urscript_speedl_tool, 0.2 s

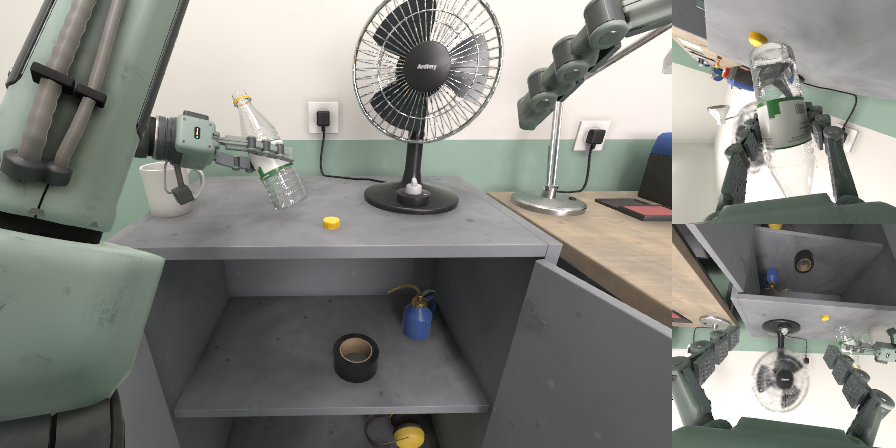R 205 27 244, -8 67 74, -99 -14 2, 116. L -107 111 549, 83 28 48, -55 49 68, 57. Head 44 23. Camera 1125, 0 39 92, 100 0 0

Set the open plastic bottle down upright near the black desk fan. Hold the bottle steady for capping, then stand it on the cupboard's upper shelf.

speedl(in_tool([0.003, -0.064, 0.143, -0.37, -0.67, -0.60]), a=5) # right
rq_move(0) # right
speedl(in_tool([0.010, -0.108, 0.107, 0.35, 0.28, 0.69]), a=5) # left
rq_move(143) # left
set_head([0.00, 0.00])
